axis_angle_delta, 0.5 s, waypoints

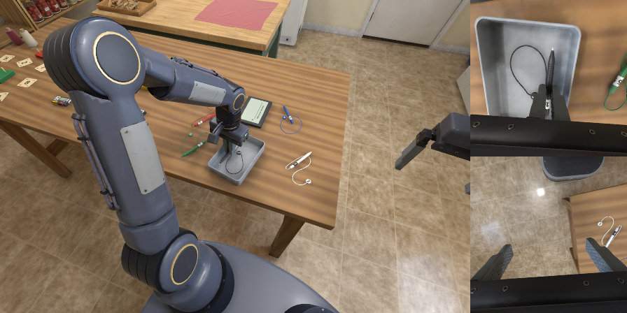R 403 -208 262, 0 0 -100, 0 100 0, 110. L 430 252 38, 0 0 -100, 9 100 0, 7. Camera 37 33 624, 52 26 -81, 45 -89 0

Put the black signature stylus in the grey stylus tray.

right position: 0.0 -0.1 0.0
left position: -0.1 0.1 -1.6; rotation: 0.05 -0.31 0.95 0.6; gripper: 0.0
